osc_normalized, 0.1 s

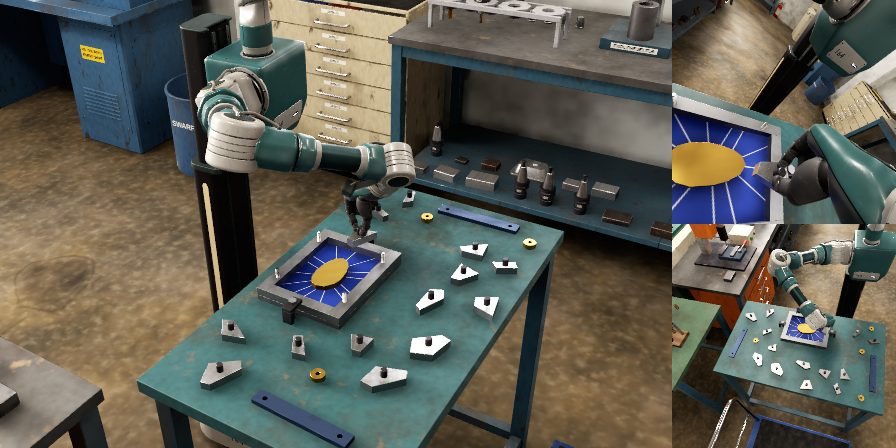R 403 -177 93, 0 1 -100, -89 46 1, 2, tips 15 35 124, 17 58 125, 7 45 63, -10 43 56, -22 41 51. Base. Camera 1051 -1425 993, -42 74 -53, 88 48 -3

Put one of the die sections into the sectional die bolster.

[0.004, -0.004, -0.040, 0.006, 0.003, -0.009, 1.00, 0.000, 0.000, 0.000, 0.000, 0.000, 0.000, 0.000, 0.000, 0.000, 0.000, 0.000, 0.000, 0.000, 0.000, 0.000, 0.000, 0.000, 0.000]
